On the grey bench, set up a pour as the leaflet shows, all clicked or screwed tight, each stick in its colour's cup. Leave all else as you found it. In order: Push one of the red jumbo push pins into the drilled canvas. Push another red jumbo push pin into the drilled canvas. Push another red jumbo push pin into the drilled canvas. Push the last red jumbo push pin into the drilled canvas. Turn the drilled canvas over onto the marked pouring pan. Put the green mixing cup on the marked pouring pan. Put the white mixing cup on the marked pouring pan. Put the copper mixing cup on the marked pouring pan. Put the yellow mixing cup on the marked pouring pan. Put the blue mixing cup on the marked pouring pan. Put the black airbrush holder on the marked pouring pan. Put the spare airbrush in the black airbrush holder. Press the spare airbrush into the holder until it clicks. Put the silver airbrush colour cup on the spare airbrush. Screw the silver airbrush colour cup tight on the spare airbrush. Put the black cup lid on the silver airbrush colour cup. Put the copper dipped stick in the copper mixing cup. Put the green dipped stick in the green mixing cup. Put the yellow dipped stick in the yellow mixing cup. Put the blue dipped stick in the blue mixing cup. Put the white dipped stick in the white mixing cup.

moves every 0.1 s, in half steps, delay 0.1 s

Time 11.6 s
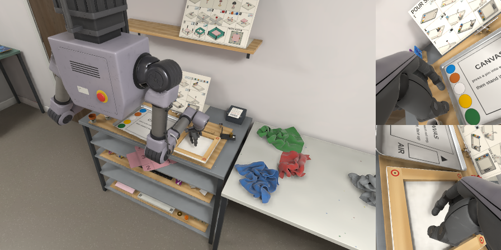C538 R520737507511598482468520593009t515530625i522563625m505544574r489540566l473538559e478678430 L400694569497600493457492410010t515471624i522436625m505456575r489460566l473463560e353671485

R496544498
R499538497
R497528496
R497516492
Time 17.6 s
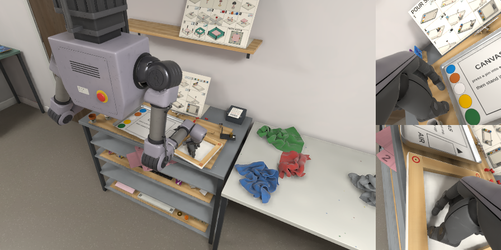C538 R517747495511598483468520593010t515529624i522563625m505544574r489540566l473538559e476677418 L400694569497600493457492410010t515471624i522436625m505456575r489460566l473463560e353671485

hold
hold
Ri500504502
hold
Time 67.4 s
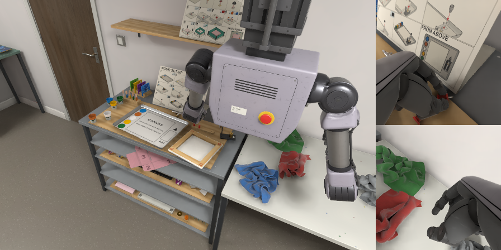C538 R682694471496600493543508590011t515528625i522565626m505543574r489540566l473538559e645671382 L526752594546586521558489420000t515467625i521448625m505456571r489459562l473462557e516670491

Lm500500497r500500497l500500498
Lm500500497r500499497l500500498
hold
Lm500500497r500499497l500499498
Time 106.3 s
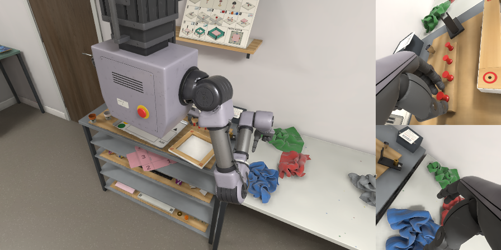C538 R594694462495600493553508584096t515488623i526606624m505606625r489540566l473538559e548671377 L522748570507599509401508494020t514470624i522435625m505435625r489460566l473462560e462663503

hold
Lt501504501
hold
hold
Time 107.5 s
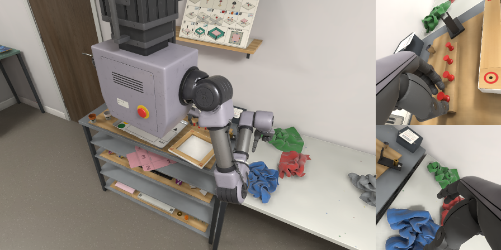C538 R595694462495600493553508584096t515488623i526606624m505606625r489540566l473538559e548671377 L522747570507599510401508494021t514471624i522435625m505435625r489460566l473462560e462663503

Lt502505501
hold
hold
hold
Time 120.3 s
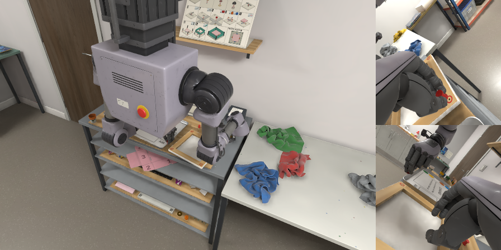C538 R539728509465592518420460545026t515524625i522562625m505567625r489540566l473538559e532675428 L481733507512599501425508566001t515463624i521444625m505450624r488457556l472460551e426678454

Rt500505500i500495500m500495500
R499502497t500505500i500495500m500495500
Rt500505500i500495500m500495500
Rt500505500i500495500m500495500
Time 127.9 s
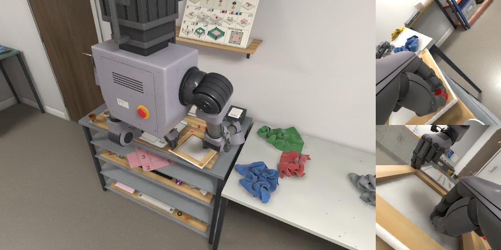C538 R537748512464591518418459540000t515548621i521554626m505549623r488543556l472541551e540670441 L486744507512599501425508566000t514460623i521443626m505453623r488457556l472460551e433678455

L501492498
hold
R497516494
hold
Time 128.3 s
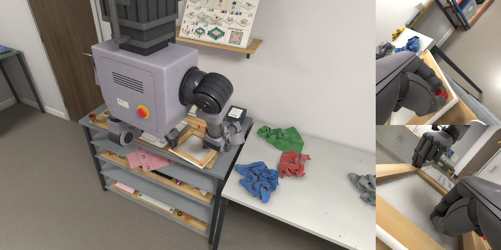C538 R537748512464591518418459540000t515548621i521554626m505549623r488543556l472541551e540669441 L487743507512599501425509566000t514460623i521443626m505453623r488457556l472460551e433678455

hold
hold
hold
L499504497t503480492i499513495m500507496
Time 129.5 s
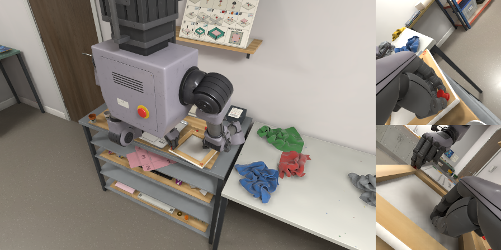C538 R537748512464591518418459540000t515548621i521554626m505549624r488543556l472541551e540669441 L487743507512599501425509566007t514465624i522439626m505447624r488457556l472460551e433678455

L499460502499498502500t501508500i500496499m500488501r500501505l501502506
L511454517499492502500t501503500i500499500m500494501r500501506l500501505
L526460536498484499500t501499501m500499501r500501505l500501504
L543476561500476500500r500501504
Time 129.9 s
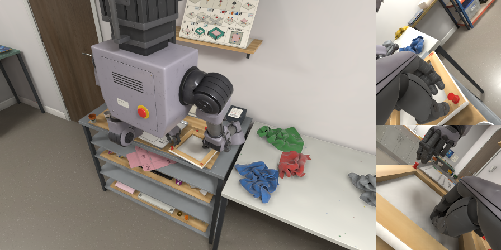C538 R537748512464591518418459540000t515548621i521554626m505549624r488543556l472541551e540669441 L490735511512599501422509562022t515472624i522435625m505435625r489459563l473462558e434678456

L553490579500468500500r500501503
L561500586500464500500t500499500
L561500588500462500500
L563500587502462501500
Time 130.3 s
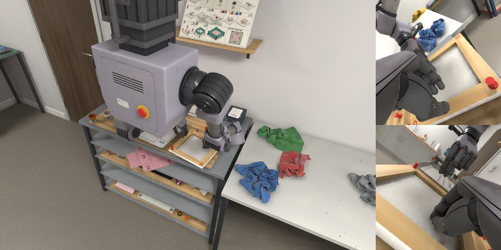C538 R537748512464591518418459540000t515548621i521554626m505549623r488543556l472541551e540669441 L500734526511599503411509544021t515471625i522435625m505435625r489460566l473463559e440678465

L562502589502460501500
L562502589503462499500
L561502588503462499500
L557502581502464501500
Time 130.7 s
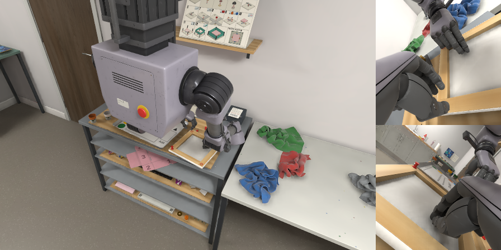C538 R537748512464591518418459540000t515548621i521554626m505549623r488543556l472541551e540669441 L513734544510599506402508519021t515471625i522435625m505435625r489460566l473463559e449676476

L553502572502468501500
L546502564503472499500
L535502550503478499500
L519502528502488501500
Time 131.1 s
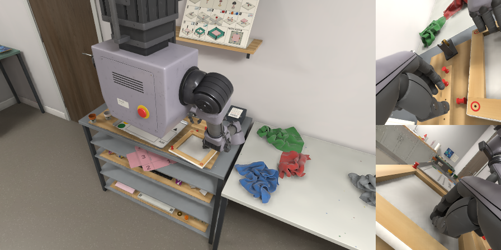C538 R537748512464591518418459540000t515548621i521554626m505549623r488543556l472541551e540669441 L523734559508599508400508497021t515471625i522435625m505435625r489460566l473463559e459671486

L506502510
L500502500500498500500
hold
hold
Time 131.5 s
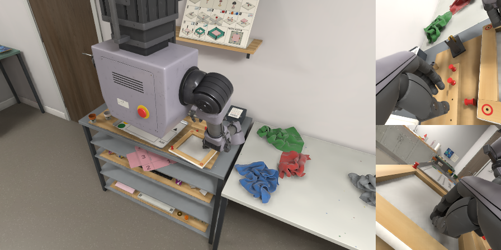C538 R537748512464591518418459540000t515548621i521554626m505549623r488543556l472541551e540669441 L525734562508599509401508493021t515471625i522435625m505435625r489460566l473463559e461670489

L496502498
hold
L495504497
hold
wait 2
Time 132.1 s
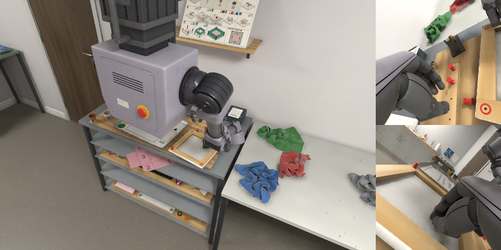C538 R537748512464591518418459540000t515548621i521554626m505549623r488543556l472541551e540669441 L525734561508599509401508493021t515471625i522435625m505435625r489460566l473463559e461670489

hold
Lt500504501i501494502m500503498
Lt500517502i502481503m500515486
Lt500531501i503469501m500521468
Lt500535498i503468498m500517456
Lt500526496i502479496
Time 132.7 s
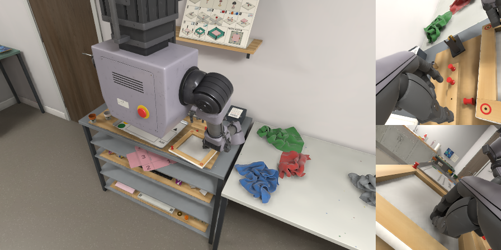C538 R537748512464591518418459540000t515548621i521554626m505549623r488543556l472541551e540669441 L525734561508599509401508493053t515499626i525405627m505457594r489460566l473463559e461670489

Lm500501484
Ri499486495 Lm500500495
Rt502512494i499487495 Lm500499496
Rm500493497
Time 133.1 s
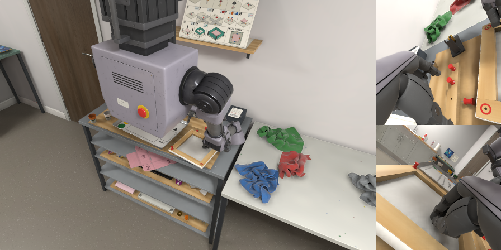C538 R537748512464591518418459540000t515548621i521554626m505549623r488543556l472541551e540669441 L525734561508599509401508493069t515512623i525400626m505457576r489460566l473463559e461670489

hold
R495514493t502513494m500492497 L496502498t500494502i500498500
R495498493 L482502500501490498500t500490502i500502500
R496478491i499486495 L466500500500480496500t500488501i499506500
R501450489497504501500 L454502498501470494500t500488500i499509500
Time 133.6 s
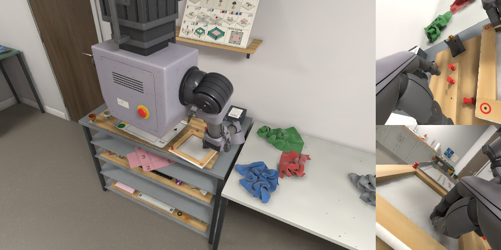C538 R537748512464592518418460540000t515547622i521553626m505548624r488543556l472541551e540670440 L524734562508599509401509491065t515508624i525399626m505456574r489460566l473463559e460671488

R513430489496512500500t502515494m500493496 L453500505502466492500t500491499i499510499
R529434474492522498500i499486494 L451502504502462492500t500491500i499510500
R541448460490532497500 L449502503502460492500t500490500i499510500
R545458456488536498500 L453502500502462492500t500489500i499510500
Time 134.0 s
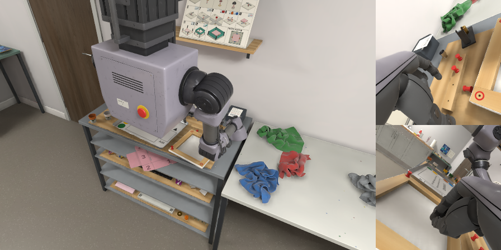C538 R541735508467593518422462551000t515546622i521553626m505547624r488543556l472541551e533676425 L513734562511599513407514465043t515493624i524413626m505456574r489460566l473463559e450676477

R547462457488538498500 L456502502502462492500t500489500i499511500
R546464459487540495500t502513494i499488495m500494496r500500499l500500499 L455502504502460492500t500491500i499511500
R544468458487540495500t501504498i499493498m500499499r500501498l500501498 L458502503502460492500t500493500i499511500
R543468459488538498500t500497500i500497499m500502501r500501499l500500499 L459502501502462492500t500493500i499511500
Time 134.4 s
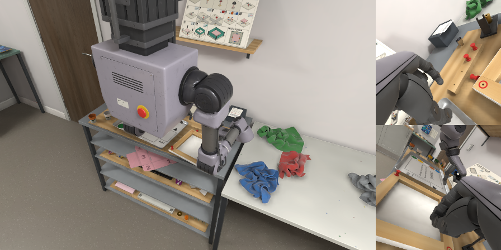C538 R549728500473595518436469570000t515546622i521553626m505547624r488543555l472541551e532678414 L505735563512598516419519444026t515482624i523425626m505456574r489460566l473463559e446677471

R544468462488536498500r500499502l500499501 L462500503502462492500t500491500i500506500
R543468464488538496500t499498500r500498504l500498503 L463500501502462492500t500499499i500504499
R542470463487538495500r500498504l500498504 L463502501502462492500t501489497i499513496m500500498r500500498l500499499
R542468463487538495500r500499503 L462502500502460492500t500499500i500502500m500500499r500500499l500500501
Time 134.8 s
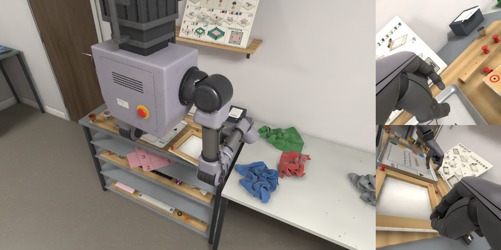C538 R559721492480597515457477587000t515544622i521553626m505549625r488542556l472540551e532678401 L497734563513597520439524425013t515473624i522435626m505456574r489460566l473463559e442678464

R542470463487538495500i500498499 L465502502502460492500t500498500i500501500
R541470465488538496500r500500502l500500501 L465502502502460492500t500489498i499509497m500500499r500500499l500500499
R542468463488538496500 L465502502502460492500t499501501i500497501m500500501r500500501l500499500
R542468463487538495500 L466500500502462492500t500502501
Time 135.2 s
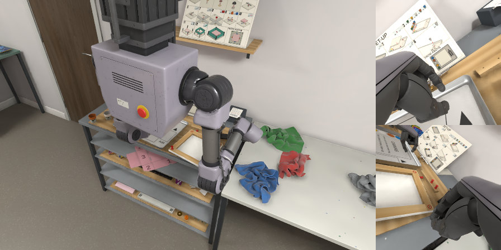C538 R568715484486598511482487598000t515543622i521553626m505549625r488541559l473539554e532677392 L489735564513596525463528411005t515469623i522441624m505456573r489460565l473463560e441678459

R542470463487538495500 L467500503502462492500l500500501
R543470464487538495500 L464500504502460492500
R544468462486538497500 L465500502500460491500
R546466463486538497500 L466500500500460491500
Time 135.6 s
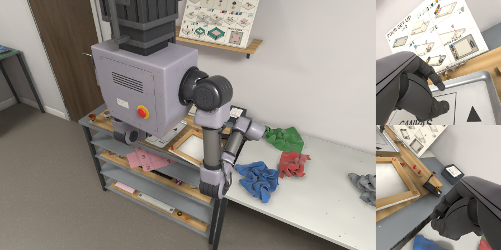C538 R577708476491600505509496599000t515543622i521553626m505549625r488542560l473539554e534676385 L482735564511595529490530405009t515471624i522437626m505456574r489460566l473462560e438678457

R547466461487538495500 L467500503502460492500
R547466461487538495500 L467500503502460492500
R545466460487536495500 L465500502503460490500
R543468464488532496500t500499500m500501501 L465502502502460492500
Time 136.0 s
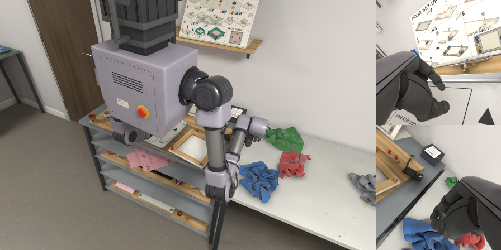C538 R586701468494600498536504593000t515543622i521553626m505549625r488542560l473539554e539674381 L475735565508594533519531407009t515471624i522437626m505456574r489460566l473462560e437678457

R538472466490528497500 L465502502500460491500
R524482479494518499500m500501500 L465500502500460491500
R508494493496508498500 L464500504502462492500
L461500505501462494500
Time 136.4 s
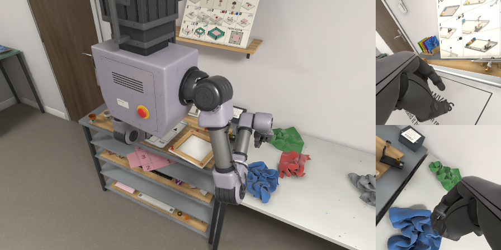C538 R594696461495600492553509584000t515543622i521553626m505549625r488542560l473539554e547672378 L466735565505593535549529418009t515471624i522437626m505456574r489460566l473462560e438678459

L461500505502460492500
L461500502500460491500
L459502501499460493500
L458500503501462494500
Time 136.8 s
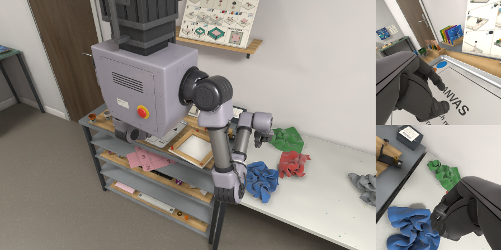C538 R594696461496600492554509584000t515543622i521553626m505549625r488542560l473539554e546672378 L459735566501593537569526432009t515471624i522437626m505456574r489460566l473462560e439678461

L457500505502460492500
L453500503500460491500
L454500506500462491500
L454500506501464494500
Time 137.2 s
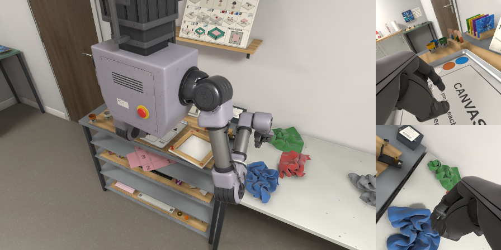C538 R594696461496600492554509584000t515543622i521553626m505550625r488542560l473539554e546672378 L449735567496593537588521458009t515471624i522437626m505456574r489460566l473462560e438678467

L457500505500468496500
L461500502500470496500
L465500502500476496500
L478500502499484497500
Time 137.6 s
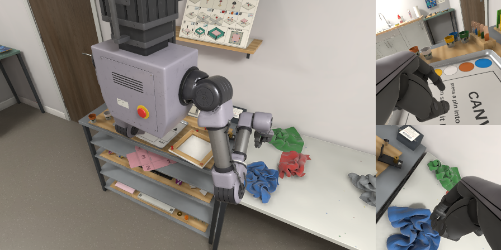C538 R594696461496600492554509584000t515543622i521553626m505550625r488542560l473539554e546672378 L441735567492593536595518476009t515471624i522437626m505456574r489460566l473462560e437678471

hold
L500500500
hold
hold
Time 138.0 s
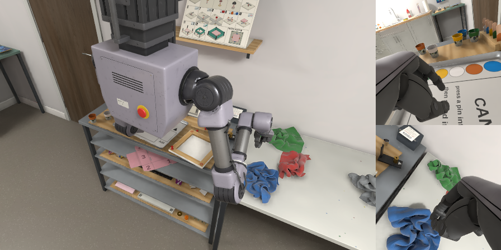C538 R594696461496600492554509584000t515543622i521553626m505550625r488542560l473539554e546672378 L438735568490593535597517483009t515471624i522437626m505456574r489460566l473462560e436678473

Rm500499500
L502498501
L504498502
hold
hold
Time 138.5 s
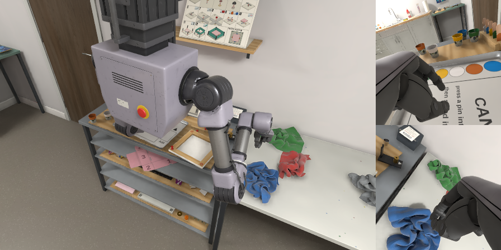C538 R594696461496600492554509584000t515543622i521553626m505549625r488542560l473539554e546672378 L438735568490593535597517483009t515471624i522437626m505456574r489460566l473462560e436678473

L500500500
hold
B500499500
B502494500
B505486500
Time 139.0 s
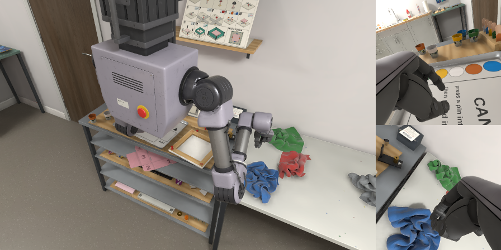C538 R594696461496600492554509584000t515543622i521553626m505549625r488542560l473539554e546672378 L438735568490593535597517483009t515471624i522437626m505456574r489460566l473462560e436678473

B509475500
L504500500 B513464500
Ri500497500 B516455501
B519448501
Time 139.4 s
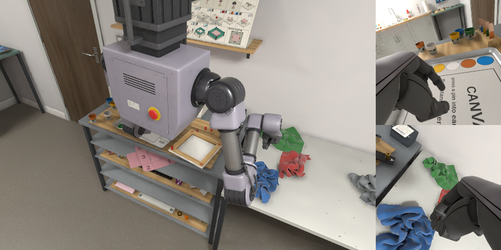C538 R608696458496600492554509584000t515543622i521553626m505549625r488542560l473539554e560672375 L452735565490593535597517483009t515471624i522437626m505456574r489460566l473462560e451678470

B521441501
Ri500497499 B522437500
B523434500
B524433500
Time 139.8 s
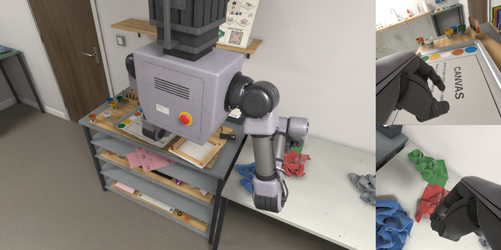C538 R634696452496600492554509584000t515542622i521552626m505549625r488542560l473539554e586672369 L479735558490593535597517483009t515471624i522437626m505456574r489460566l473462560e477678464

B524433501
R500500500 B524434501
B522438501
B520443501
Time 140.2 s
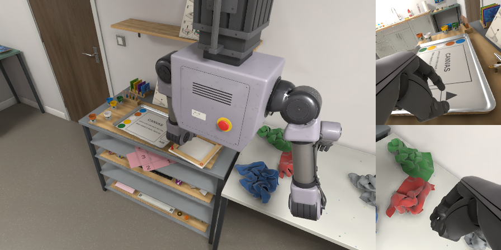C538 R659696447496600492553509584000t515542622i521552626m505549625r488542560l473539554e608672365 L503735553490593535597517483009t515471624i522437626m505456574r489460566l473462560e498678459

B517451500
B515459500
B512468500
B508477500
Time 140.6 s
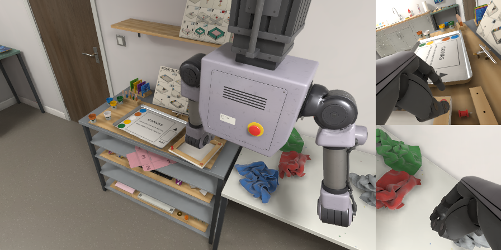C538 R679696443496600492553509584000t515542622i521552626m505549625r488542560l473539554e630672360 L523735548490593535597517483009t515471624i522437626m505456574r489460566l473462560e520678454

B504487500
hold
hold
hold
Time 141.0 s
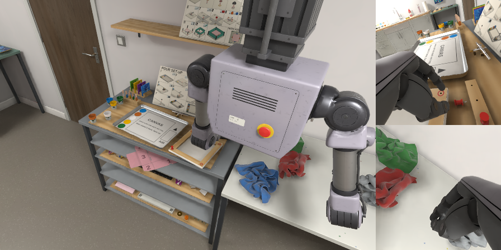C538 R684696442496600492553509584000t515542622i521552626m505549625r488542560l473539554e636672358 L527735547490593535597517484009t515471624i522437626m505456574r489460566l473462560e526678453

Rt500501500
hold
hold
L494520511500502500500
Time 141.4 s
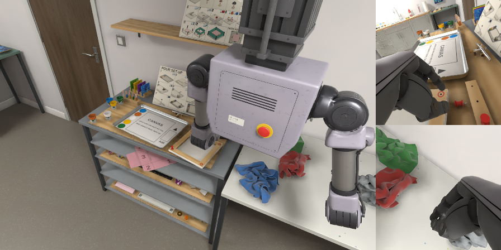C538 R684696442496600492553509584000t515542623i521552626m505549625r488542560l473539554e636672358 L528735547490593535597517483009t515471624i522437626m505456574r489460566l473462560e526678453

L491540522500506500500
L488550528500508500500
L490548524498506499500
L492544520499506497500
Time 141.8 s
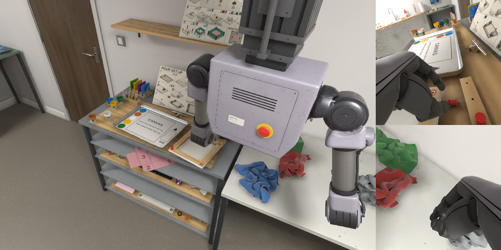C538 R684696442496600492553509584000t515542623i521552626m505549625r488542560l473539554e636672358 L526742552491593536596517480009t515471624i522437626m505456574r489460566l473462560e526678457

L494538517
L498532508500502500500
L501524503
L500514500
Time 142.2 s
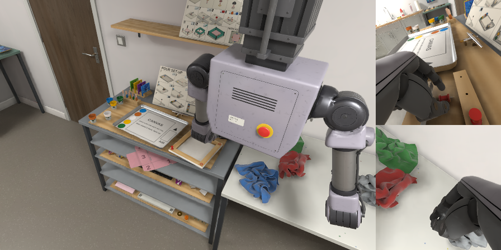C538 R684696442496600492553509584000t515542623i521552626m505549625r488542560l473539554e636672358 L525750555492593536596516478009t515471624i522437626m505456574r489460566l473462560e527676463

hold
hold
Lt500499501i500503500
Lt500496501i500506500
Lt500495500
